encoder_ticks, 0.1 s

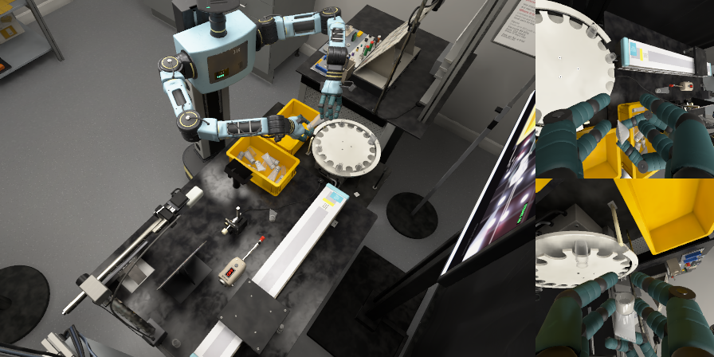R joints 85 21 -81 78 116 -54 -118, 525 105 992, -1 78 -63, -97 14 19, 14, tips 19 -15 131, 19 15 131, -19 17 131, -19 -17 131. L joints 113 57 -96 103 100 -61 155, 568 170 1072, 49 -40 -78, 18 -83 53, 33, tips 19 25 131, 19 -25 131, -19 -25 131, -19 25 131. Torso joints 634. Base. Camera 1145 -636 2110, -39 35 -85, 60 80 5
3012,2283,1127,2941,3364,1429,701,14,19,-15,131,19,15,131,-19,17,131,-19,-17,131,3332,2702,952,3217,3184,1353,3817,33,19,25,131,19,-25,131,-19,-25,131,-19,25,131,634,0,0,2048

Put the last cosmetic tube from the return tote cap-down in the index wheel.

2994,2290,1143,2935,3378,1441,688,14,19,-15,131,19,15,131,-19,9,128,-19,-9,129,3322,2693,943,3240,3159,1370,3861,33,19,25,131,19,-25,131,-19,-25,131,-19,25,131,634,0,0,2048
